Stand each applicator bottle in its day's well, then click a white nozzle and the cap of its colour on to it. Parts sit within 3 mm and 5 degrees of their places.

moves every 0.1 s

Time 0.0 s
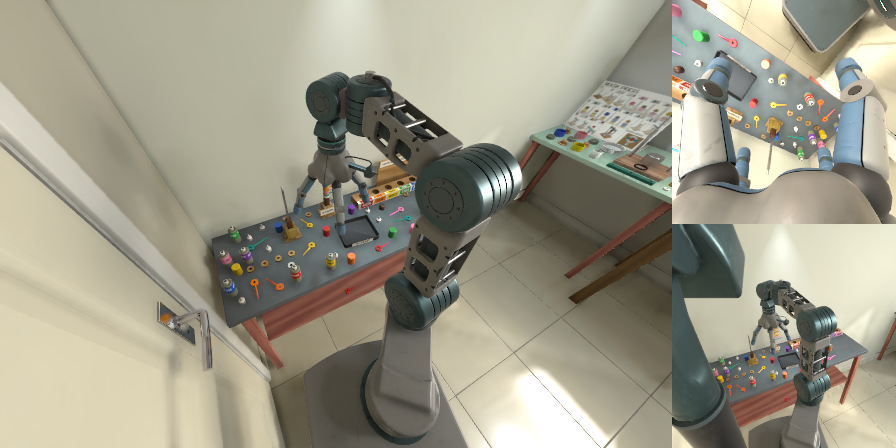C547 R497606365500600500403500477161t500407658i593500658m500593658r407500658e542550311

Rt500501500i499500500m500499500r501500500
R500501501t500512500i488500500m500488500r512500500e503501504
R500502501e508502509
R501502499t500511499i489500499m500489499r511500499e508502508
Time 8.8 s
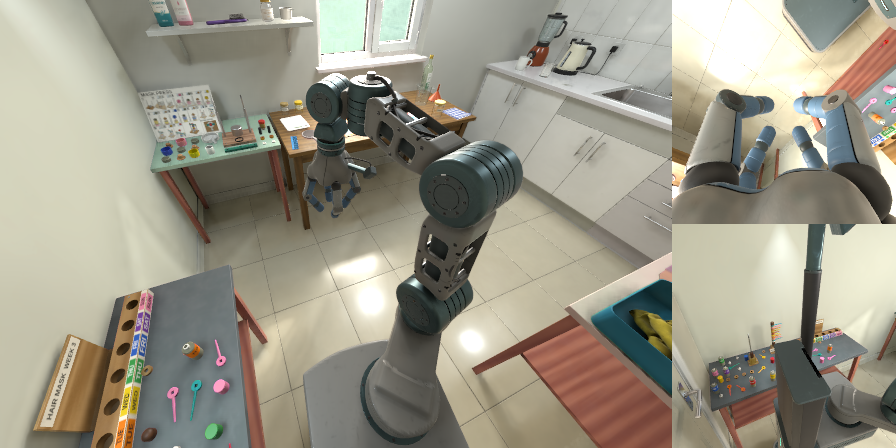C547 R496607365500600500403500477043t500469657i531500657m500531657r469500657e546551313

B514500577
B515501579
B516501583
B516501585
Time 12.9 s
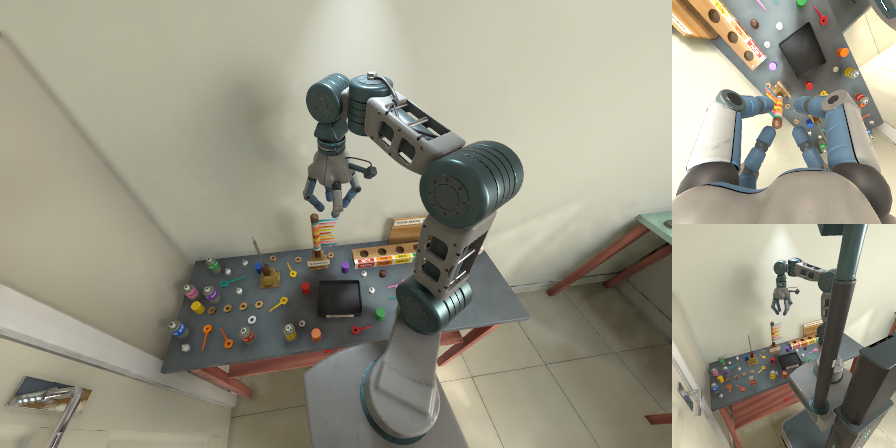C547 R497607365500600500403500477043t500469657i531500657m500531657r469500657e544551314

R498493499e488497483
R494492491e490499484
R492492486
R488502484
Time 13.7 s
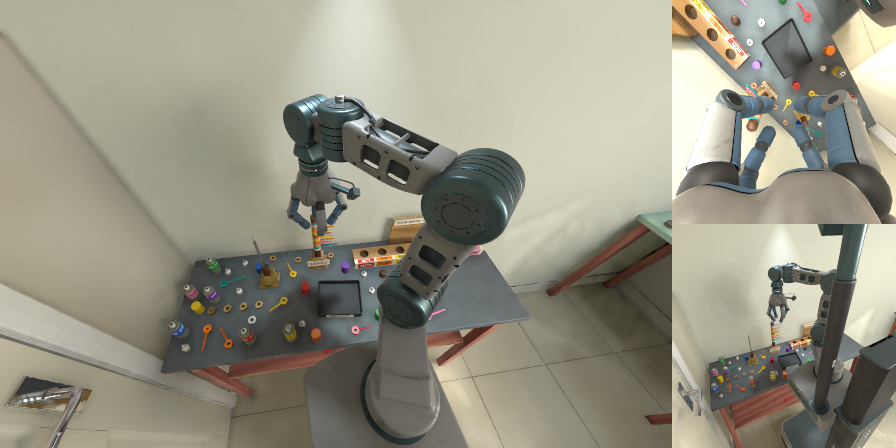C547 R486613352500600500403500477043t500469657i531500657m500531657r469500657e542550306

R476536471500501500500
R478538471
R480539472
R482541473501502503500
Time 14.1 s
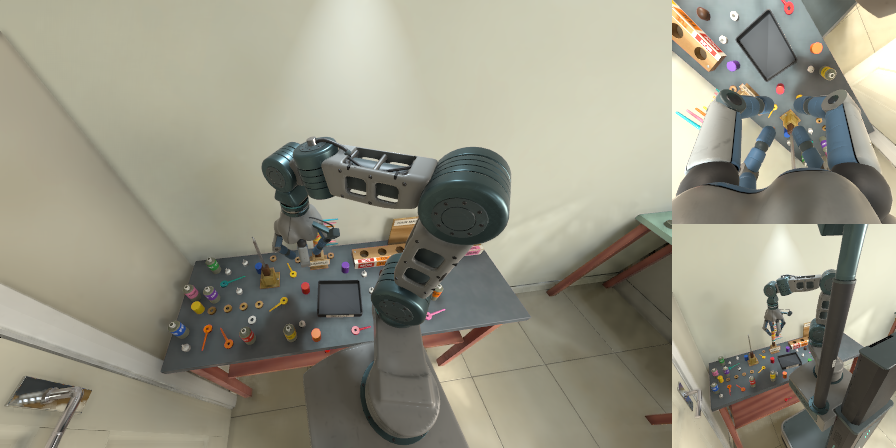C547 R477630340501600500403501478043t500469657i531500657m500531657r469500657e539550307

R483542473502504504500
R485542472502505505500
R485542472502506505500
R487541471502504504500
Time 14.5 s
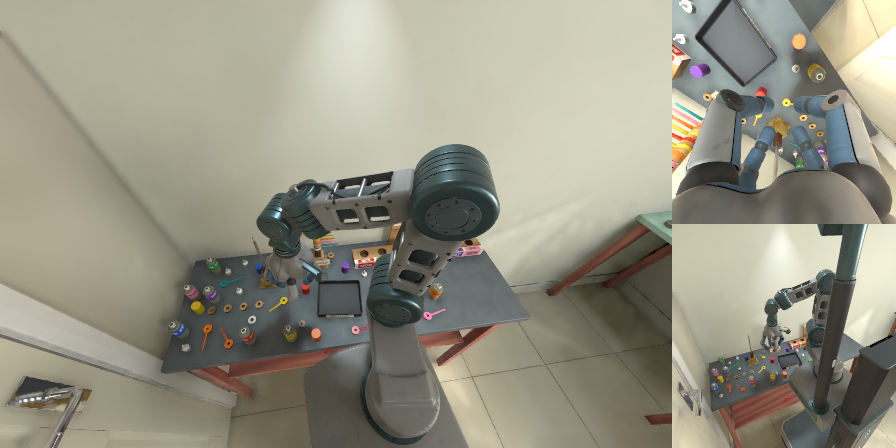C547 R470648328495600504401496485043t500469657i531500657m500531657r469500657e535550308

R489539469
R491536470e473502505
R493532473e473503502
R496527477e478506497
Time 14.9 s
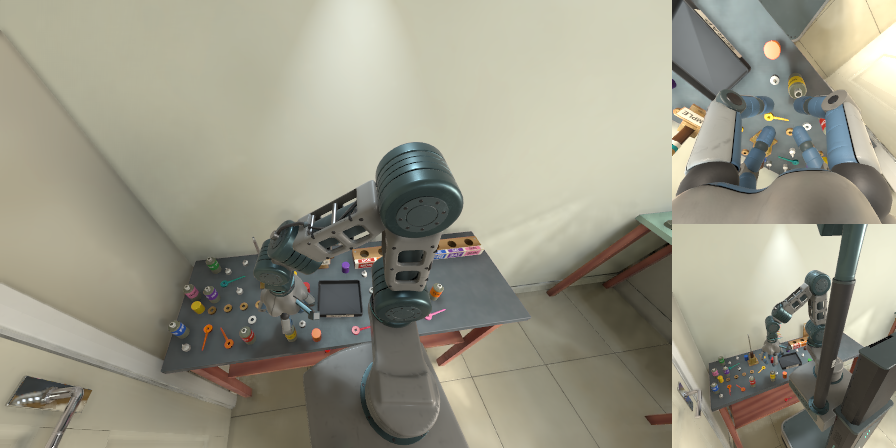C547 R466664315494600506401495486043t500469657i531500657m500531657r469500657e523551310

R494521482e484506496
R497515490e489505497
R500509496e494503498
hold
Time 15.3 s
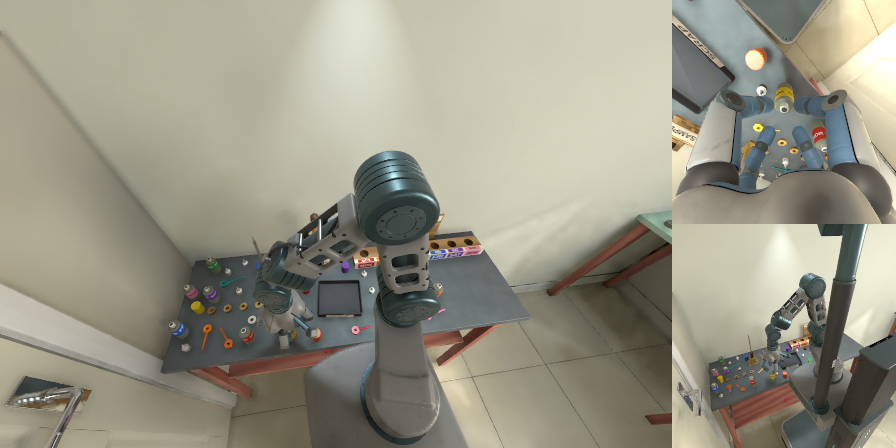C547 R465671310494600505401495486043t500469657i531500657m500531657r469500657e518553308

hold
R500500501
hold
hold
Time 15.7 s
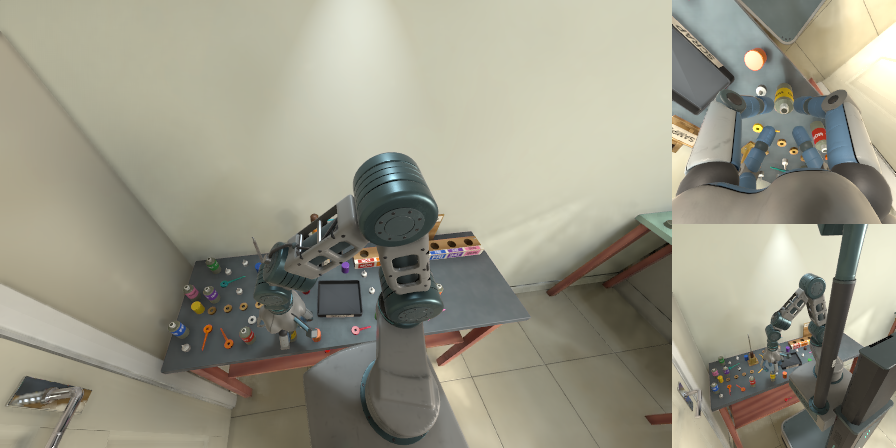C547 R465671310494600505401494486043t500469657i531500657m500531657r469500657e518553308

hold
R500511500
R500522500
R500526500
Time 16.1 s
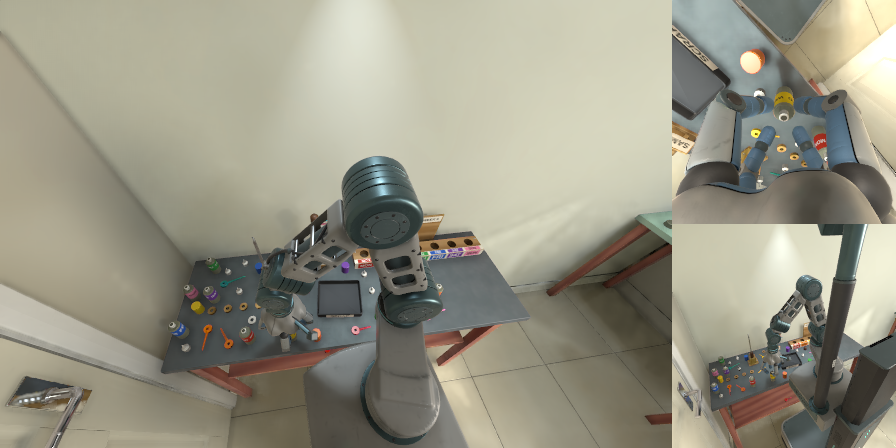C547 R465677310494600505401495486043t500469657i531500657m500531657r469500657e514554308

R501523500t500505500i495500500m500495500r505500500
R501515500
R500507500t500505500i495500500m500495500r505500500
R500502500500500501500t500505500i495500500m500495500r505500500
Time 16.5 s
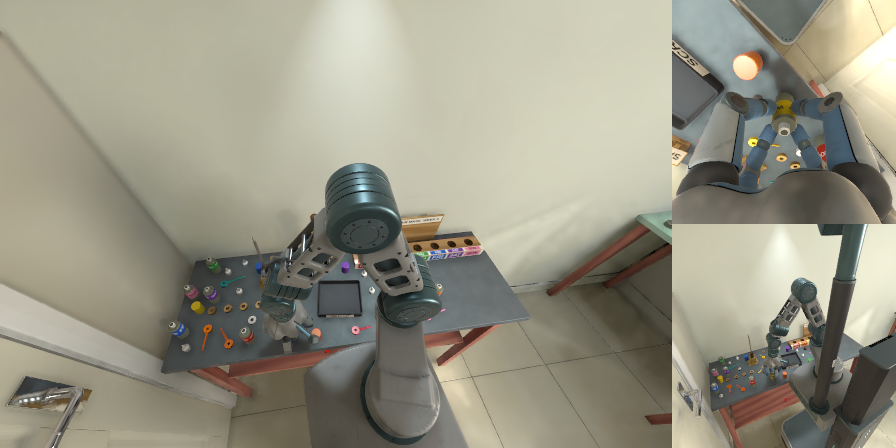C547 R465683310494600505401494486033t500474657i526500658m500526658r474500657e508557308

Rt500505500i495500500m500495500r505500500
Rt500501500i499500500m500499500r501500500
Rt500503498i494500497m500494497r506500497
Rt500507496i489500494m500488494r511500494
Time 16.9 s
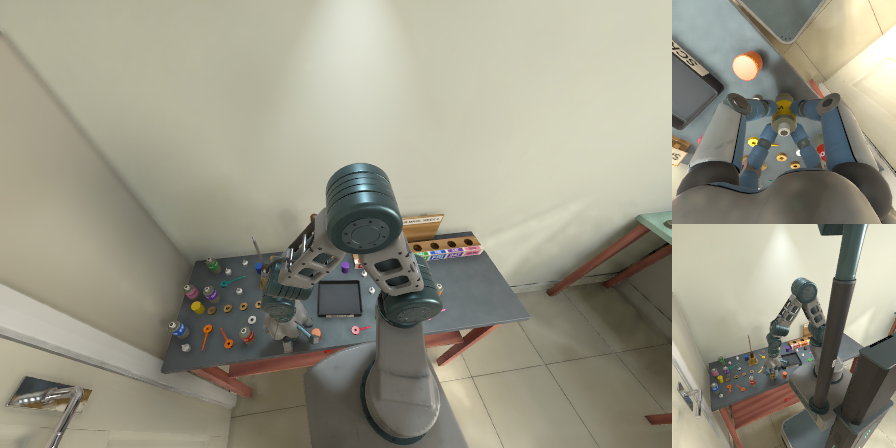C547 R465683310493600505401494486029t500476657i524500658m500524658r476500657e508557308

Rt500509496i486500493m500486493r514500493
Rr513500494
hold
R500499500
R500496500
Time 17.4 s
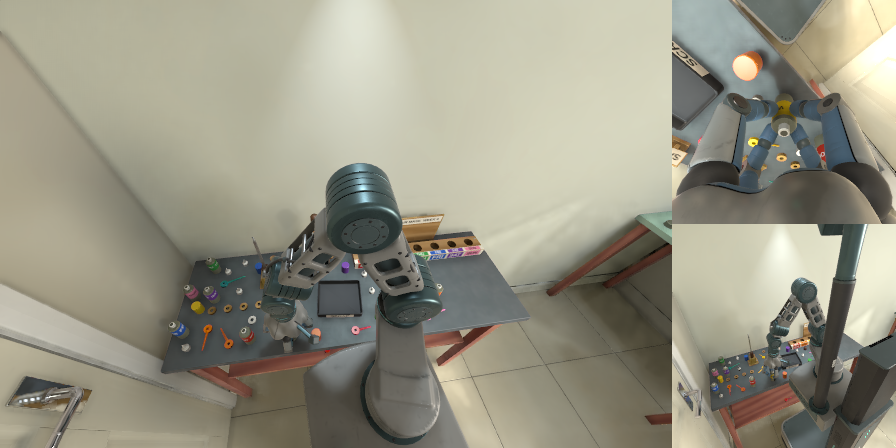C547 R465683310493600505401494486028t500477657i524500657m500523657r477500657e508557308

R500491500
R502484502
R506478505
R515478511500503500500
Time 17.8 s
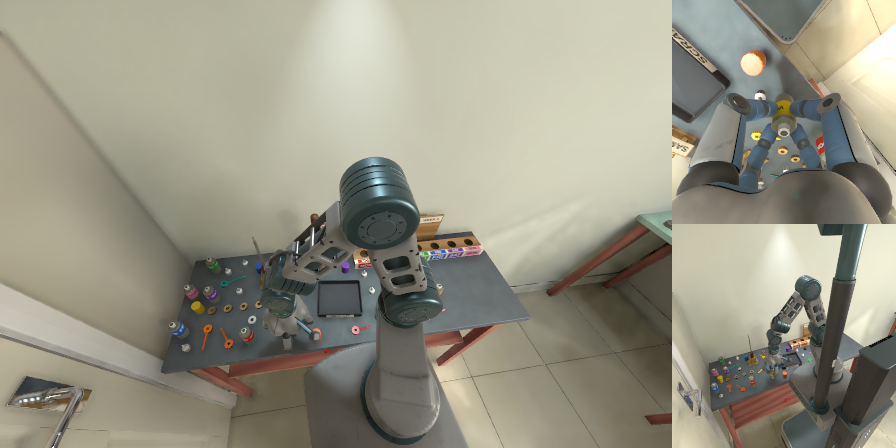C547 R466677311493600505401494486028t500477657i524500657m500523657r477500657e514554308

R523480517500506500500e538495502
R532485523500509499500e542498500
R539490527500512499500e541498498
R542494530500514500500e538498496
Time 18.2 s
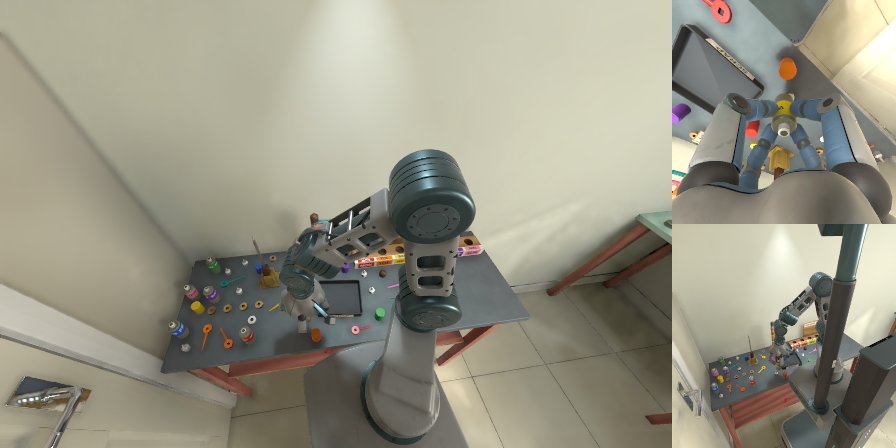C547 R479670321494600506400494499028t500477657i524500657m500523657r477500657e531552309

R544497530500514500500e535499494
R546498529500515500500e532500493
R546499528500516500500e529500492
R546499527500517499500e525500493
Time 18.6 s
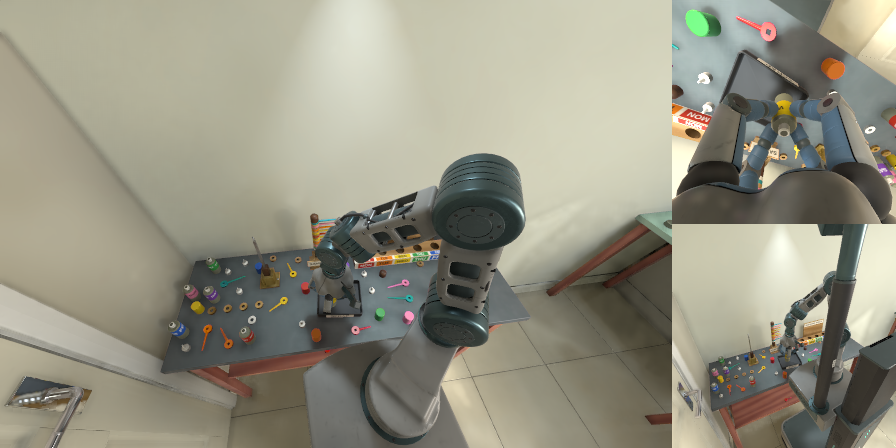C547 R498669333495600507402494521028t500477657i524500657m500523657r477500657e546552306

R547500526500516499500e522501493
R547500526500516500500e521501493
R547500525500516500500e518501495
R547500526500515499500
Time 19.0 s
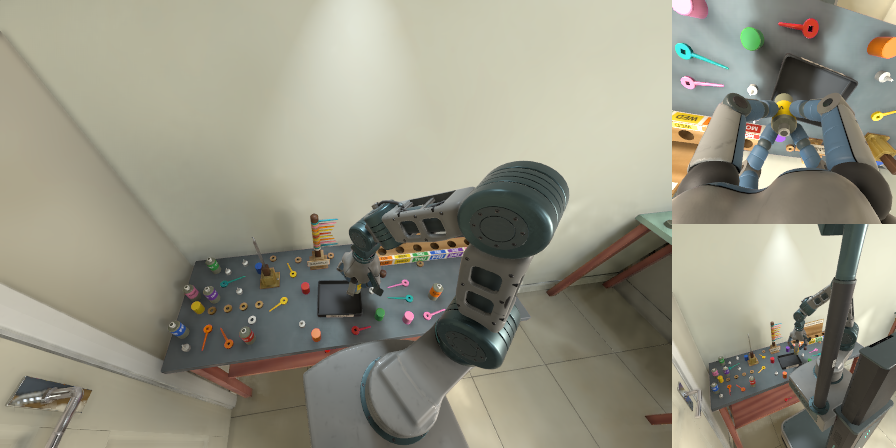C547 R518669345497600507410494544028t500477657i524500657m500523657r477500657e555552303

R546500527500513499500
R544500530500512500500
R543500532500510500500
R540500535
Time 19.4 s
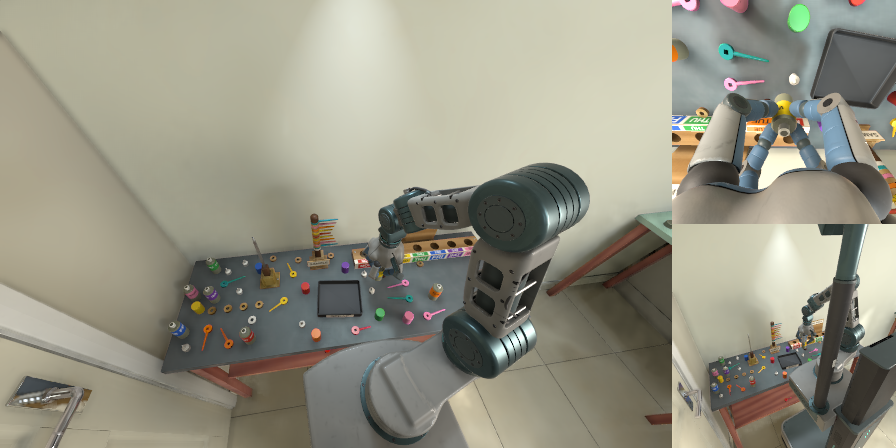C547 R537669357498600507419494559028t500477657i524500657m500523657r477500657e560554306

R538499538501502499500
R535499541
R531499543
R527499542
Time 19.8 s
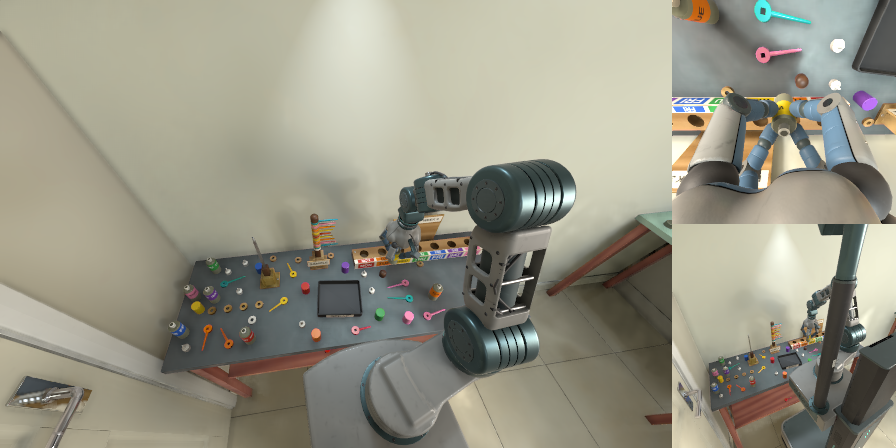C547 R553669375498600507420495560028t500477657i524500657m500523657r477500657e564557316

R524499537
R520500530
R515501524
R508504514
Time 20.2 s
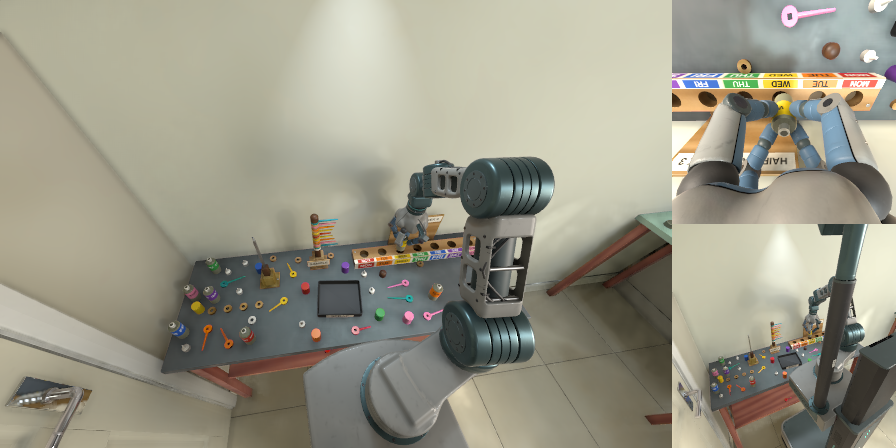C547 R562669388499600507420495560028t500477657i524500657m500523657r477500657e566561325

R502505505
R500503501
hold
hold
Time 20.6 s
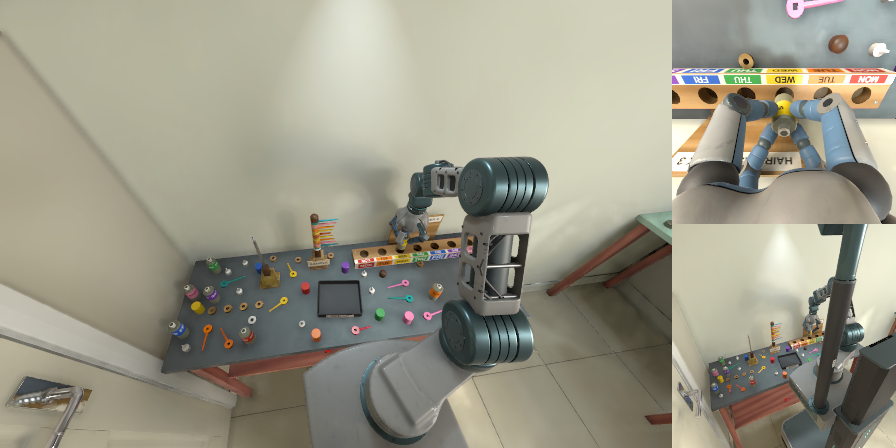C547 R562671390499600508420495560028t500477657i524500657m500523657r477500657e566562327

R499500499
hold
hold
hold
